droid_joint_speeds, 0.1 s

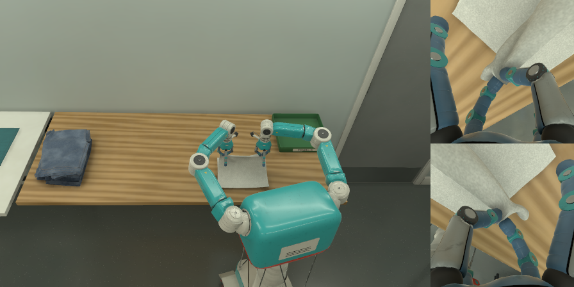R joints 102 36 -77 82 -77 92 -8, 494 -75 143, -1 -1 -100, -27 -96 1, 0, tips 0 -8 121, 75 0 121, 0 4 118, -83 0 119. L joints 99 39 -75 72 -80 94 -52, 550 133 143, 0 0 -100, -27 -96 0, 0, tips 0 5 119, 75 0 122, 0 -7 119, -76 0 122. Torso joints 356. Base. Camera -747 661 1643, 66 -24 -71, -30 -95 4

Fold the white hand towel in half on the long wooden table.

[-0.09, -0.09, -0.06, -0.25, -0.09, -0.07, -0.20, 1.00, 0.000, 0.000, 0.000, 0.000, 0.000, 0.000, 0.000, 0.000, 0.000, 0.000, 0.000, 0.000, -0.06, -0.20, -0.05, -0.36, -0.08, -0.07, -0.19, 1.00, 0.000, 0.000, 0.000, 0.000, 0.000, 0.000, 0.000, 0.000, 0.000, 0.000, 0.000, 0.000, 0.000, 0.000, 0.000, 0.00]
